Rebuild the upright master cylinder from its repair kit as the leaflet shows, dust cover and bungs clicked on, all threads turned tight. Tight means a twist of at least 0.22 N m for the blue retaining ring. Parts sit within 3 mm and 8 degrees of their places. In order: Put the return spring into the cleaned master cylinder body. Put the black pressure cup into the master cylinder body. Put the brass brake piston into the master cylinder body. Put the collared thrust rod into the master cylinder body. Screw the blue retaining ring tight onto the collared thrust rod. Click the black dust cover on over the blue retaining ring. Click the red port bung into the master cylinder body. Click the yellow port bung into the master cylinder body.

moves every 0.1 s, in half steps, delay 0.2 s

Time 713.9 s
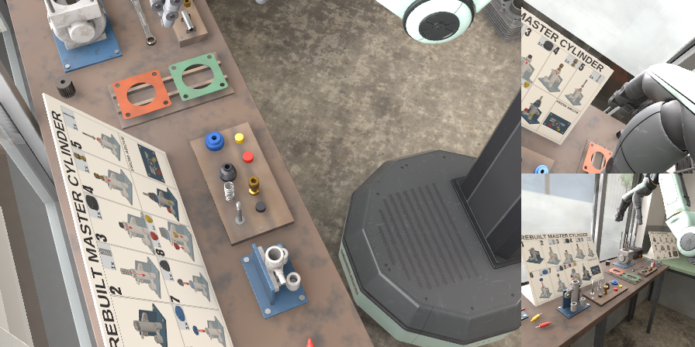C561 R482658405500600500404500473115t519487648i527625649m505626650r484626645e564668415

hold
Rm500498500
Ri497500500m500477498r500488501
Ri495500500m501448482r500451492
Ri493500499m502435455r502430465
Rm502453449r503440438
Rm502479464r504471444
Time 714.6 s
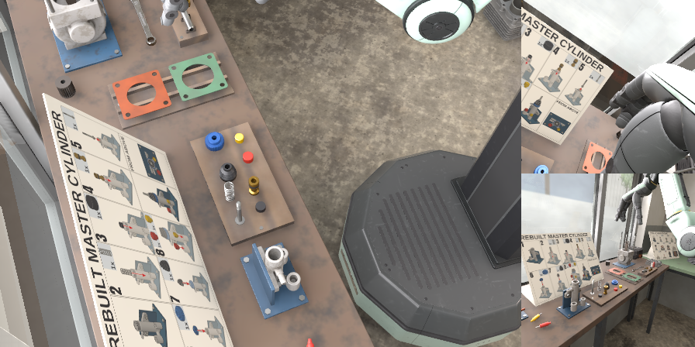C561 R482658405500600500404500473099t519487648i524624649m506586640r483593643e564668415

Rm501495486r501494469
Rm500498492
Ri500501500m500500494r500500498
R501502496501498503500t500503501i500497500
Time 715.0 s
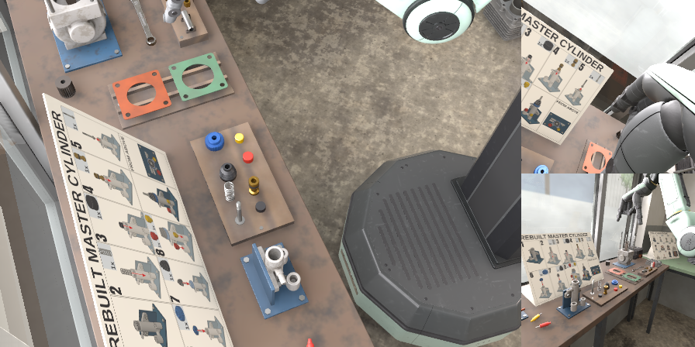C561 R482658405500600500404500473081t520487647i520621650m508552595r487548581e564668415

R502508492503492505500t500507501i500494500
R507514485504486508500t500510501i500491500
R510518476506480513500t500511500i500490500
R513522466508474515500t500510500i500490500
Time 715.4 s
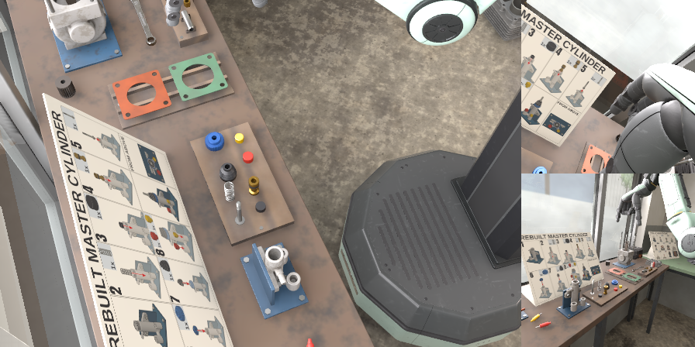C561 R482659404497600501405498469073t520492649i520616650m508553590r487548580e565668415

R517526461509470518500t500510500i500489500
R517528459510466520500t500511500i500489500
R518528457510464522500t500512500i500489500
R519530460510466522500t500511500i500489500
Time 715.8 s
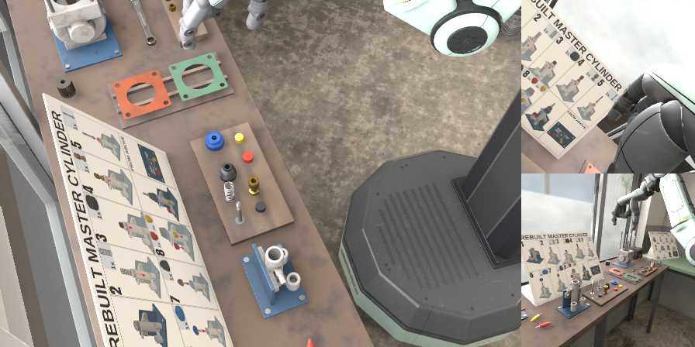C561 R485664396484599506415490449054t520505649i520602650m508553590r487548580e574672413

R519532460510466522500t500510500i500489500
R516534463510466520500t500510500i500489500
R515538467510466520500t500510500i500494500
R512542470510466520500t500510500i500495500
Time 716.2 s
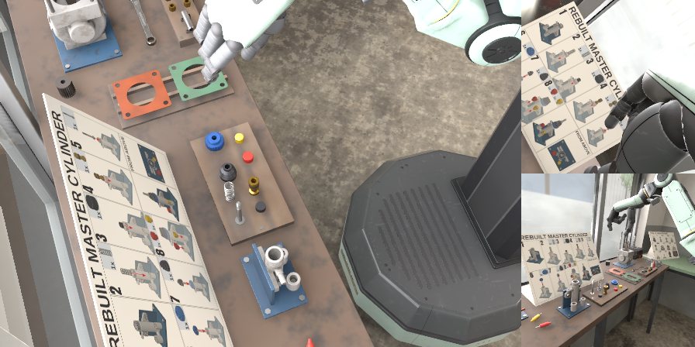C561 R488671387466594508434482427033t520518649i520589650m508552590r487548580e588676412

R510544476508466521500t500499500i500498500
R509548480508466521500t500508498i501487497m500500498r500500498
R507550483510466520500t500501500i500498500m500501500r500500499
R505550485510464520500t500504500m500500501
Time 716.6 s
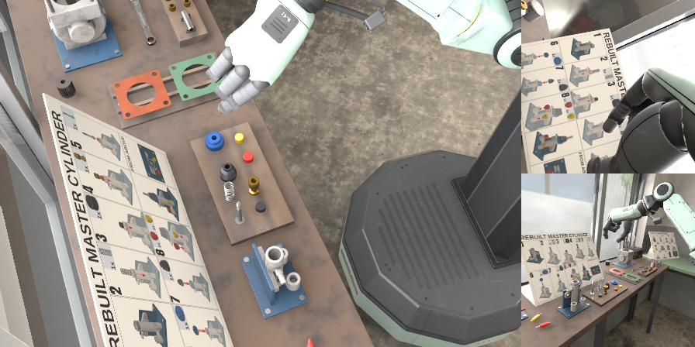C561 R490680381450586504459480411023t520526649i520583650m508552590r487548580e599678412

R502552486510464520500t500501500i500501500m500500501r500500501
R503552490510466520500t501516496i502484495m500500498r500500498
R502548494510470520500t500501500i500501500m500499500r500500501
R499542496509472518500t500503500i500499500m500499500r500501500
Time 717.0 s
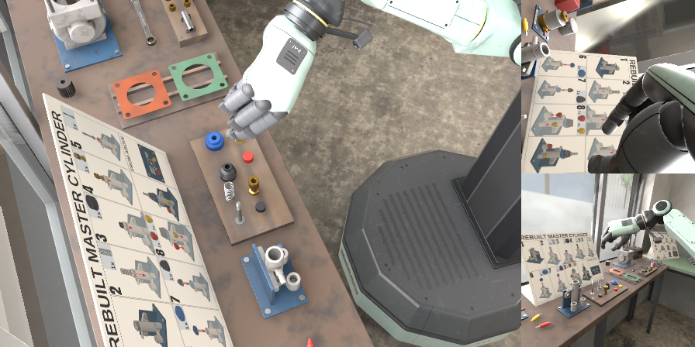C561 R490691377437577496487484402016t520531648i521579649m508553590r487548579e606679413

R499536497508476515500t499493502i498510503m500500501r500500502
R498530499505480510500
R501524498504484508500
R501516498504490508500
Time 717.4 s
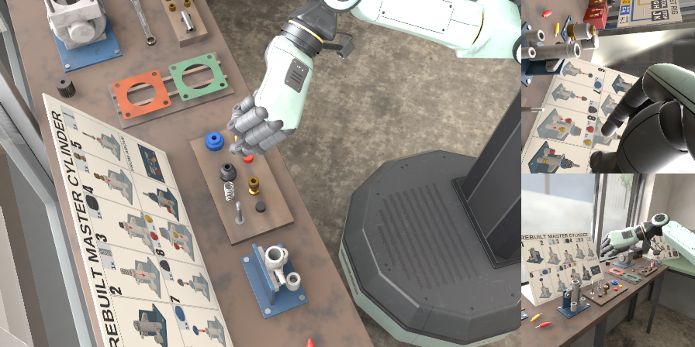C561 R489700376429569487509490401012t519534648i521578650m508552589r487549580e608679413

R500510500503494505500i500501500
R500506500502496501500
hold
hold
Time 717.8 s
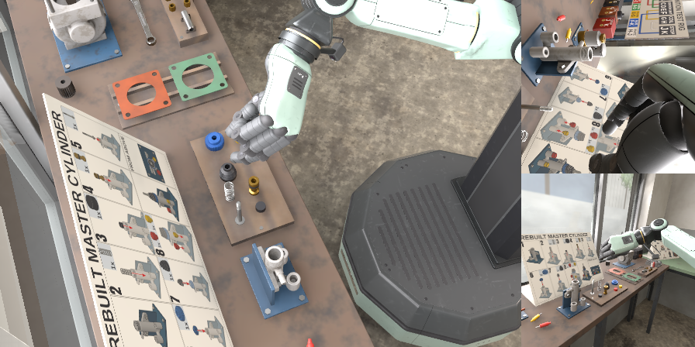C561 R489703375427566483516493402016t519532648i520580650m508552589r487548580e607679413

hold
R500500500
R500510500e500512500
R500528500e500528500
R500542500e500538500
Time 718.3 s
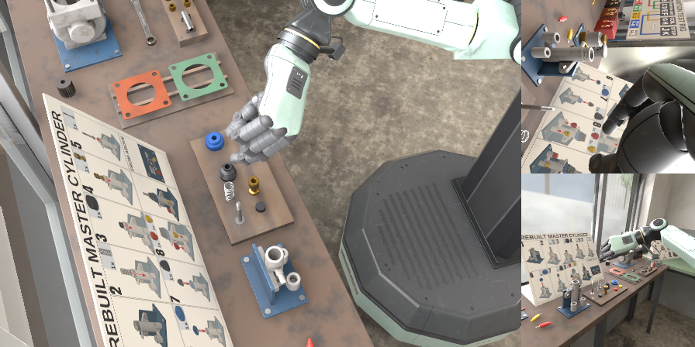C561 R489703375427566483517493402016t519531648i520581650m508552589r487548580e607680413

R500548500e502540501
R500546500e502540501
R500540500e500540500
R500528500e498540499
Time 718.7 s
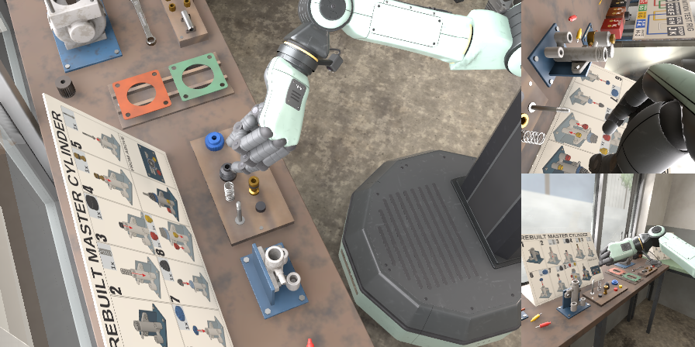C561 R489713375427566483517493402016t519531648i520581650m508552589r487548580e607689413

R500512500e498524499
hold
hold
hold
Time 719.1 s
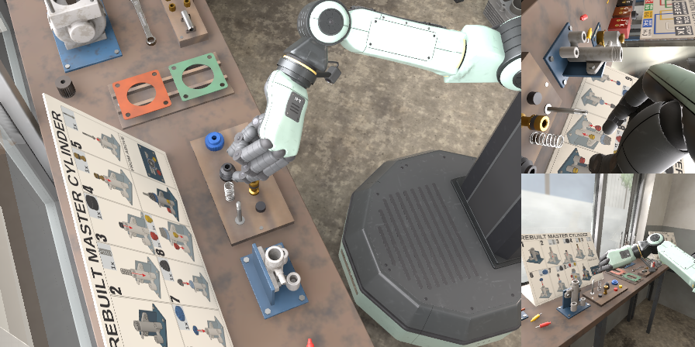C561 R489718375427566483517493402016t519531648i520581650m508552589r487548580e607694413

hold
R496516499
R492532498
R489550494
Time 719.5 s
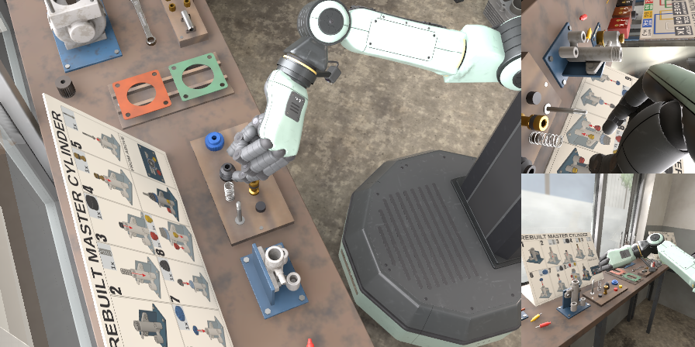C561 R489718375427566483517493402016t519531648i520581650m508552589r487548580e607694413

R487562494
R489560494
R495548496t500501500i500498500
R498532499
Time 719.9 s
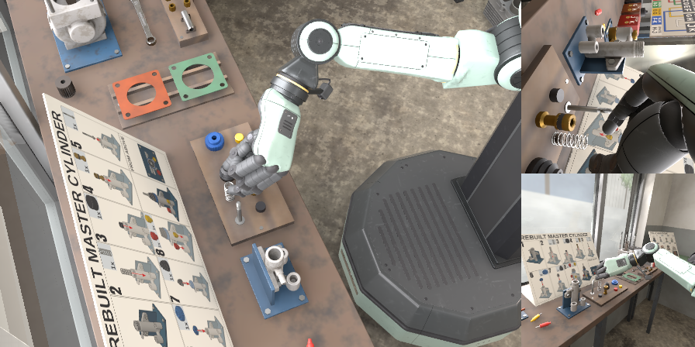C561 R486730374427566483517493402016t519531648i520581650m508552589r487548580e606694413

R500520500t501505499i501494499m500500498r500500498
R500510500t500502500i500497500m500500501r500500499
Rt500504500i500495500m500500501
R500502500r500500501
